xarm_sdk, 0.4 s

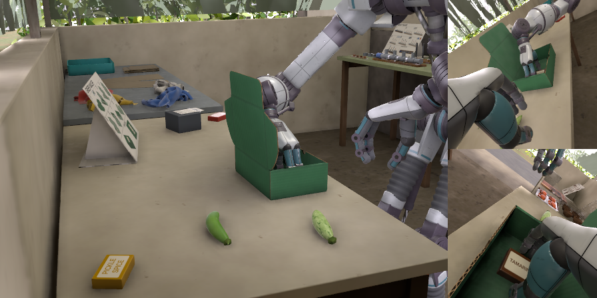R 586 -12 806, 2 7 -100, 20 98 7, 67, tips 21 13 153, 30 101 155, 6 101 155. L 558 305 938, 5 -16 -99, -33 93 -17, 34, tips 21 -30 153, 30 -85 154, 6 -85 155. Base. Camera 1411 1058 1285, -48 -83 -28, -86 51 -3
right.set_servo_cartesian([586.1, -12.4, 806.1, 176.1, 0.3, 168.3])
right.set_gripper_position(477)
right.move_thumb(21.3, 13.4, 153.2)
right.move_index(29.9, 100.5, 154.6)
right.move_middle(5.8, 100.7, 154.6)
left.set_servo_cartesian([558.2, 304.8, 938.2, -170.3, -0.2, -160.2])
left.set_gripper_position(246)
left.move_thumb(21.4, -30.4, 152.9)
left.move_index(29.7, -85.0, 154.3)
left.move_middle(5.8, -85.4, 154.7)
base.move(0.0, 0.0, 0.0)

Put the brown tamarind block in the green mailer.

right.set_servo_cartesian([585.2, -15.4, 860.5, 175.7, 0.2, 168.4])
right.set_gripper_position(519)
right.move_thumb(21.4, 9.3, 153.2)
right.move_index(29.9, 100.3, 154.6)
right.move_middle(5.8, 100.5, 154.6)
left.set_servo_cartesian([558.5, 304.3, 938.2, -170.3, -0.2, -160.2])
left.set_gripper_position(248)
left.move_thumb(21.8, -30.6, 153.5)
left.move_middle(5.8, -84.9, 153.9)
base.move(-0.1, -0.1, 0.0)
